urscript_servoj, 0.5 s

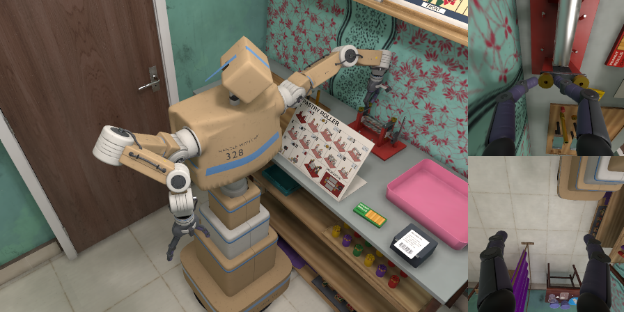R joints -13 134 16 133 -56 27 64, 274 -383 229, 0 0 -100, 0 100 0, 126, tips 0 -74 146, 0 74 147. L joints 3 110 -58 48 -55 48 149, 74 800 163, -1 4 -100, 9 -100 -4, 24, tips 0 20 146, 0 -20 146. Torso joints 503. Base. Camera 961 -687 1345, -58 42 -69, 60 80 -2
servoj([-0.2296, 2.3380, 0.2804, 2.3237, -0.9816, 0.4795, 1.1118]) # right
rq_move(0) # right
set_thumb([0.000, -0.074, 0.146]) # right
set_index([0.000, 0.074, 0.147]) # right
servoj([0.0466, 1.9121, -1.0037, 0.8297, -0.9603, 0.8435, 2.6015]) # left
rq_move(207) # left
set_thumb([0.000, 0.020, 0.146]) # left
set_index([0.000, -0.020, 0.146]) # left
set_torso([0.503])
set_base([0.000, 0.000, 0.0000])

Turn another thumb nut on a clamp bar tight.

servoj([-0.2296, 2.3376, 0.2796, 2.3232, -0.9818, 0.4793, 1.1108]) # right
servoj([0.0631, 1.9828, -1.2079, 0.9595, -0.6082, 0.9283, 1.8376]) # left
rq_move(247) # left
set_thumb([0.000, -0.009, 0.132]) # left
set_index([0.000, 0.020, 0.124]) # left
